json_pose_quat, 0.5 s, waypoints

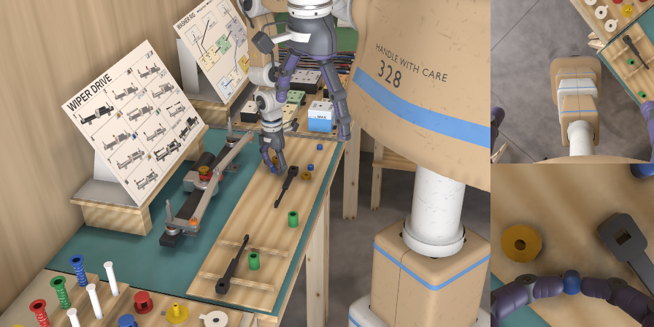R 47 -540 2, 0 -1 -100, 6 100 -1, 13, tips 0 -15 129, 0 14 129. L 347 21 526, 0 0 -100, 0 -100 0, 126, tips 0 75 146, 0 -74 147. Base. Camera 802 607 915, -42 -73 -54, -84 54 -7
{"right": {"position": [0.047, -0.540, 0.002], "rotation": [0.000, -0.031, -1.000, 0.003], "gripper": 0.013, "thumb": [0.000, -0.015, 0.129], "index": [0.000, 0.014, 0.129]}, "left": {"position": [0.347, 0.021, 0.526], "rotation": [0.001, -1.000, 0.000, 0.001], "gripper": 0.126, "thumb": [0.000, 0.075, 0.146], "index": [0.000, -0.074, 0.147]}, "base": [0.000, 0.000, 0.000]}

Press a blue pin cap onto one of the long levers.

{"right": {"position": [0.047, -0.542, 0.016], "rotation": [0.001, -0.035, -0.999, 0.002], "gripper": 0.000, "thumb": [0.000, -0.009, 0.126], "index": [0.000, 0.004, 0.125]}, "left": {"rotation": [0.000, -1.000, 0.000, 0.000]}}
